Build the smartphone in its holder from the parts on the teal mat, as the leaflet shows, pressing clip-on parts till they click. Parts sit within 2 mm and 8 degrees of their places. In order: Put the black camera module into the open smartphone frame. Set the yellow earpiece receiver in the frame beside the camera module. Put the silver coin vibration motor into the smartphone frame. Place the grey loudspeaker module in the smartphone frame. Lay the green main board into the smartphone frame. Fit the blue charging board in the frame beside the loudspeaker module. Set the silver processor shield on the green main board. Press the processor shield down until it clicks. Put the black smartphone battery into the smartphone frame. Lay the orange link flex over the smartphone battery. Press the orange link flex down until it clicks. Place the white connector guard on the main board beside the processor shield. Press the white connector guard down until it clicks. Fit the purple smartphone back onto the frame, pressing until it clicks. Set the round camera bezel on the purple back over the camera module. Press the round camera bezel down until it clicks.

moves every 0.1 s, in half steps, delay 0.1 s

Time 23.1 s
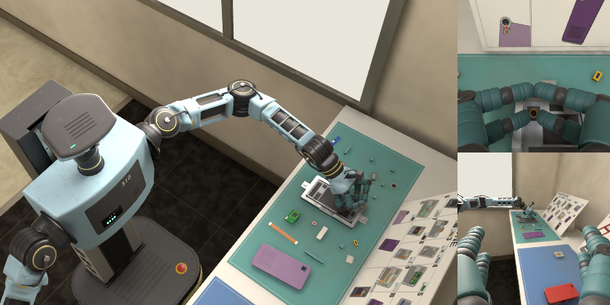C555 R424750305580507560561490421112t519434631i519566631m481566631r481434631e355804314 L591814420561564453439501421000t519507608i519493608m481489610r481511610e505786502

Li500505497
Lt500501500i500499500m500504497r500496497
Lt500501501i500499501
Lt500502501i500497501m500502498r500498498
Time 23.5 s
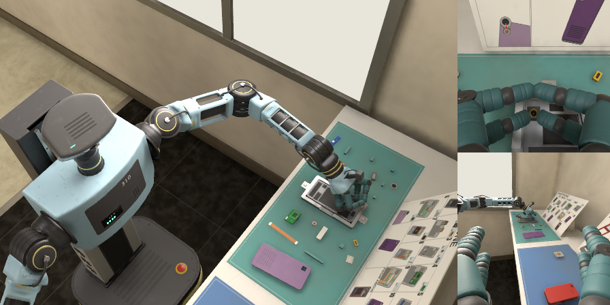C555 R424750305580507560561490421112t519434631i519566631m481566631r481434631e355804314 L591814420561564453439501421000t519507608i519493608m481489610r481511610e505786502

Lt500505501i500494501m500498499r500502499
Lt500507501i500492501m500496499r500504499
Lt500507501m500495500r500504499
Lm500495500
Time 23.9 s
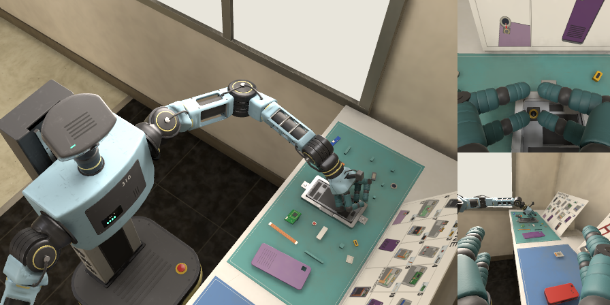C555 R424750305580507560561490421112t519434631i519566631m481566631r481434631e355804314 L591814420561564453439501421011t519514609i519487609m481487608r481514609e505786502

Lm500496501
hold
hold
Lm500498501
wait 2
L500490502i500499500m500498501r500501500
L500482500
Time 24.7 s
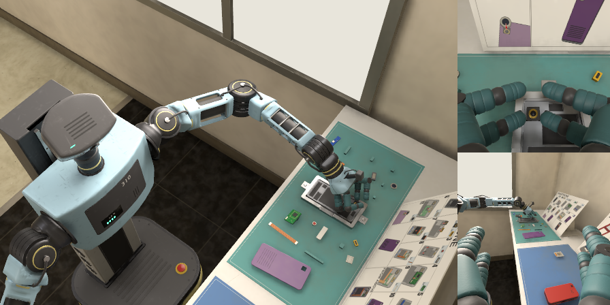C555 R424750305580507560561490421112t519434631i519566631m481566631r481434631e355804314 L591814420561564454439501421015t519516610i519485609m481483609r481515609e505786502

L499476496502496502500
L498476489502488502500m500501500
L498480479503480505500
L497484471503472507500
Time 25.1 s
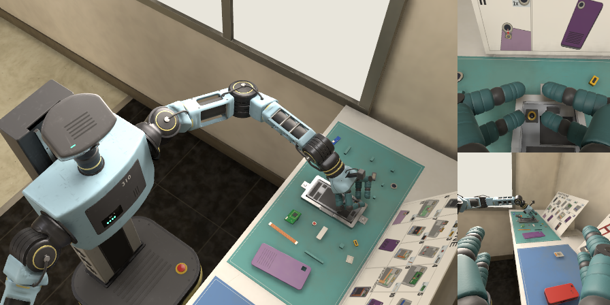C555 R424750305580507560561490421112t519434631i519566631m481566631r481434631e355804314 L591811419563565457443501418016t519516610i519484609m481483609r481516609e506786499

L497486463504466509500
L496486458504460509500
L496488457504456509500
L496488457504456509500
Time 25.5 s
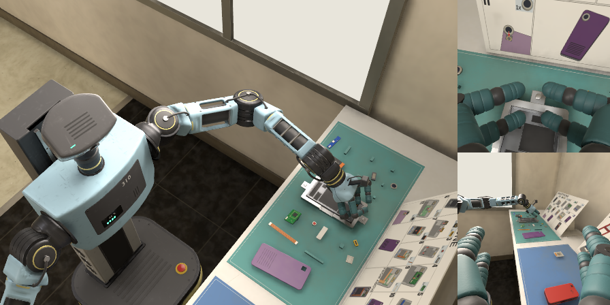C555 R424750305580507560561490421112t519434631i519566631m481566631r481434631e355804314 L591809413566570471460500408016t519516610i519484609m481484609r481516609e511787489

L496492457504454511500
L494494456504454511500
L494496456504454511500
L492498456502456511500
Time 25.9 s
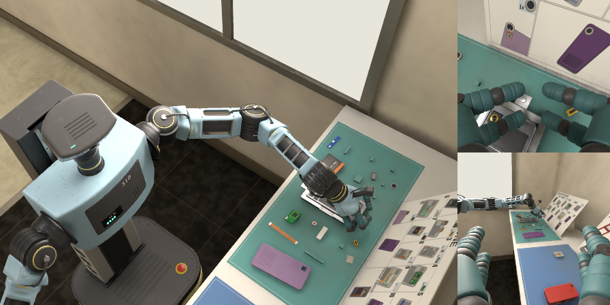C555 R424750305580507560561490421112t519434631i519566631m481566631r481434631e355804314 L591808406566574489484500401016t519516610i519484609m481484609r481516609e514786474

L492500456502456513500
L492504456500456512500
L491506460500460510500
L492510466499464508500
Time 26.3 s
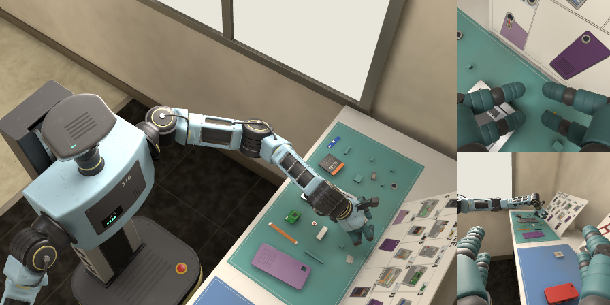C555 R424750305580507560561490421112t519434631i519566631m481566631r481434631e355804314 L590809399561579505508500400016t519516610i519484609m481484609r481516609e514784458

L493514474499470506500e489478429
L495516481499476504500e488480445
L496516489
L499512494500492502500
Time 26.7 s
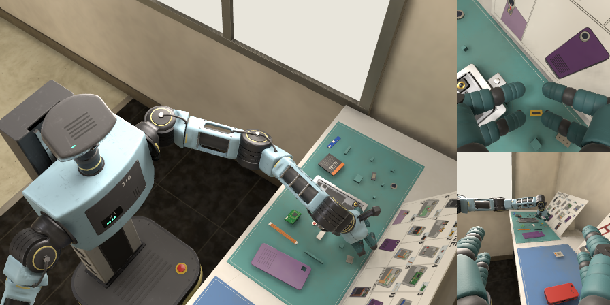C555 R424750305580507560561490421112t519434631i519566631m481566631r481434631e355804314 L589811395558581514523500403016t519516610i519484609m481484609r481516609e512781449

L498508498
hold
hold
hold
L497510504
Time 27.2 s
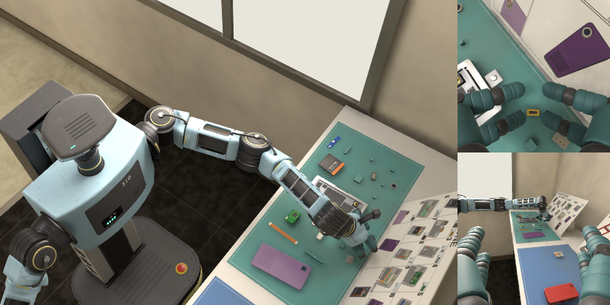C555 R424750305580507560561490421112t519434631i519566631m481566631r481434631e355804314 L589813395557581514524500403016t519516610i519484609m481484609r481516609e512781447

L497522504498502500500
L497528504
L499530504
L499524504
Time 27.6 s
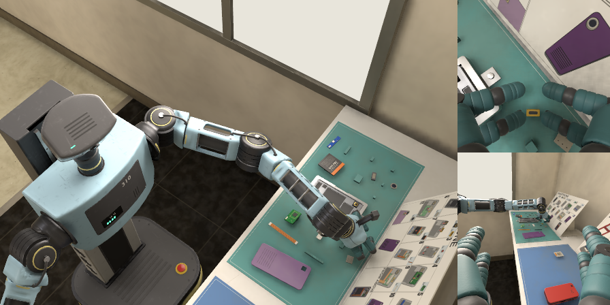C555 R424750305580507560561490421112t519434631i519566631m481566631r481434631e355804314 L589816395557581513523500403016t519516610i519484609m481484609r481516609e512783449

L499518504
hold
L500506502
hold
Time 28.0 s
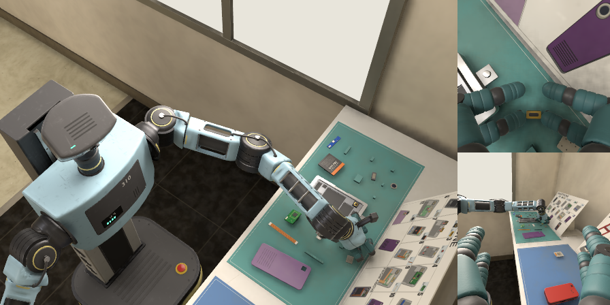C555 R424750305580507560561490421112t519434631i519566631m481566631r481434631e355804314 L589819395557581513523500403016t519516610i519484609m481484609r481516609e512784449

hold
hold
Lt500495500i500505500m500505500r500495500
hold
Lt500495500i500505500m500505500r500495500
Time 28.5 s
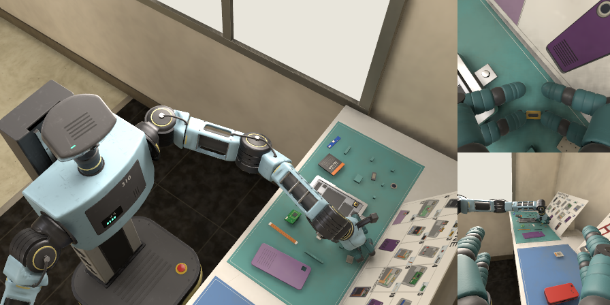C555 R424750305580507560561490421112t519434631i519566631m481566631r481434631e355804314 L589819395557581513523500403010t519512610i519487609m481487609r481513609e512784449

Lt500494499i500505500m500505500r500495500
Lt500495499i500505500m500503500r500497500
Lt500495500i500505500m500500499r500500499
Lt500496500i500505500m500500499r500500499
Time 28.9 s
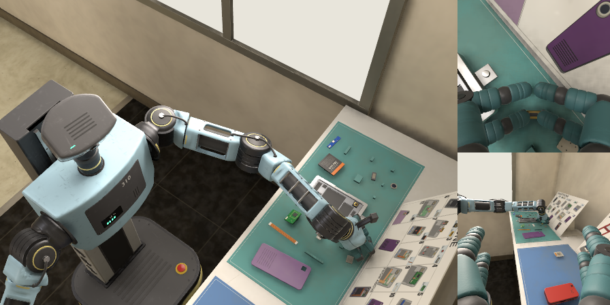C555 R424750305580507560561490421112t519434631i519566631m481566631r481434631e355804314 L589819395557581513523500403000t519506609i519492609m481488610r481512610e512784449

L499494504500502500500t500500499i500501499m500503498r500497498
L499486506500504500500t500500499i500501498m500504498r500496498
L500476510500510500500
L499472516500518500500
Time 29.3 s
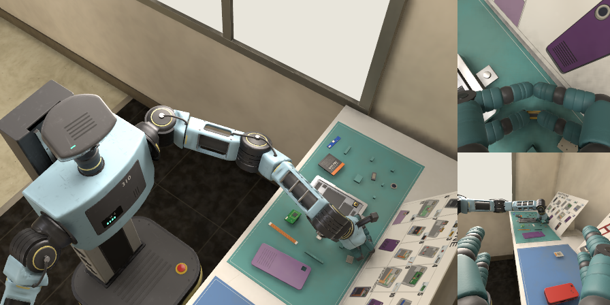C555 R424750305580507560561490421112t519434631i519566631m481566631r481434631e355804314 L589817395557581512521500402000t519506609i519493609m481488610r481512610e512783450

L500470522500528500500
L501472529500534500500
L502476533500540500500
L502478535500544500500
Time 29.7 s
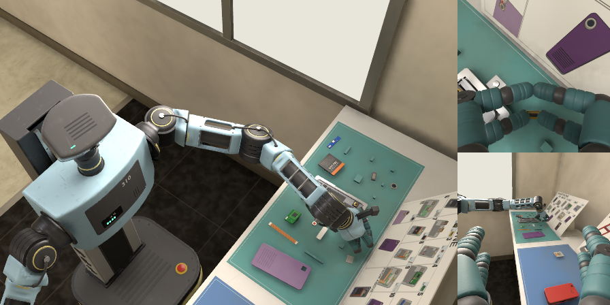C555 R424750305580507560561490421112t519434631i519566631m481566631r481434631e355804314 L589813399559581503504500400000t519506609i519492609m481488610r481512610e514783459

L501482537500546500500
L501486537498548500500
L501490537498548502500
L501492537498548502500
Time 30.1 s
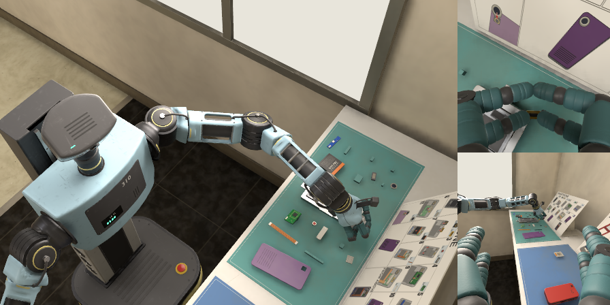C555 R424750305580507560561490421112t519434631i519566631m481566631r481434631e355804314 L589811404558581487479500402000t519506609i519492609m481488610r481512610e514784472

L499496536500548502500
L499498536500548500500
L498502534500544500500
L498506532500538500500
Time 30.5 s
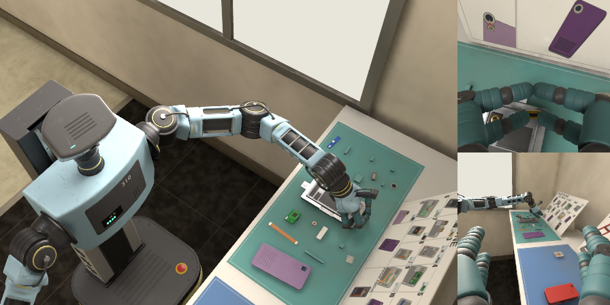C555 R424750305580507560561490421112t519434631i519566631m481566631r481434631e355804314 L589810409552581473454500411000t519506609i519492609m481488610r481512610e513784481

L499510526500530502500
L498512520500524502500
L499512514500516502500
L499512508500510500500
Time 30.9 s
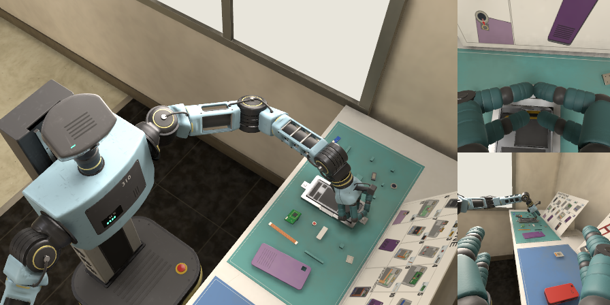C555 R424750305580507560561490421112t519434631i519566631m481566631r481434631e355804314 L589812412547581465441500419000t519506609i519492609m481488610r481512610e512785486

L499508506
hold
hold
hold
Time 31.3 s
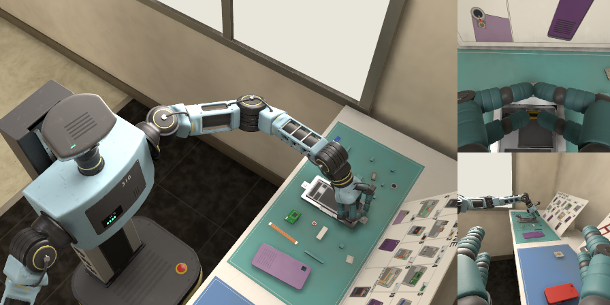C555 R424750305580507560561490421112t519434631i519566631m481566631r481434631e355804314 L589813413546581465440500420000t519506609i519492609m481488610r481512610e512785486

L498504502
L498510502500500502500
L498512502
L500512502
L500508502
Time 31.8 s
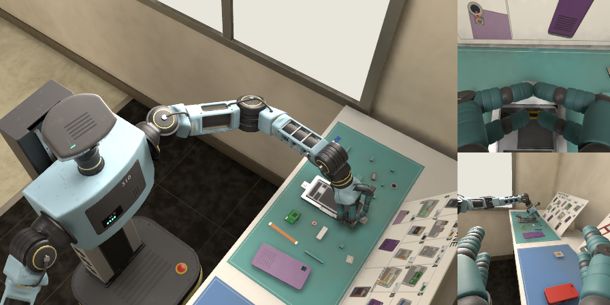C555 R424750305580507560561490421112t519434631i519566631m481566631r481434631e355804314 L589815413546582465440499420000t519506609i519492609m481488610r481512610e512786486

L500506502
hold
L498502502
hold
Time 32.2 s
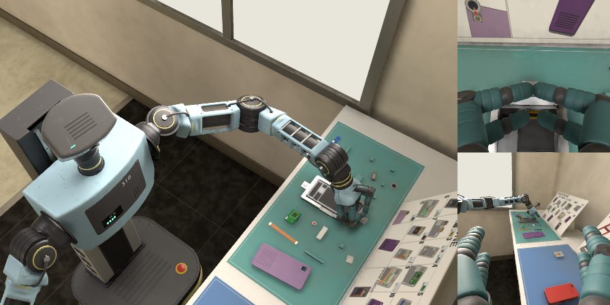C555 R424750305580507560561490421112t519434631i519566631m481566631r481434631e355804314 L589816413546582465440499420000t519506609i519492609m481488610r481512610e512786486

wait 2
Lt500500499i500500499r500497498
Lt500504500i500497500m500500499r500500499
Lt500508500i500493500m500497499r500503499
Lt500509501i500492501m500496500r500504500
Lm500496500r500504500
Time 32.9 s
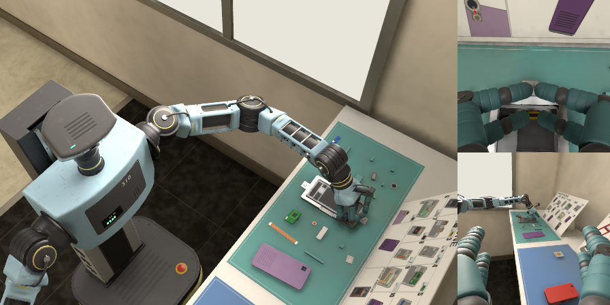C555 R424750305580507560561490421112t519434631i519566631m481566631r481434631e355804314 L589816413546582465440499420006t519511609i519489609m481487609r481513609e512786486

hold
hold
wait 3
L500490502t500499499i500502499m500502499r500498499
L498480502t500497498i500505497m500505497r500495497
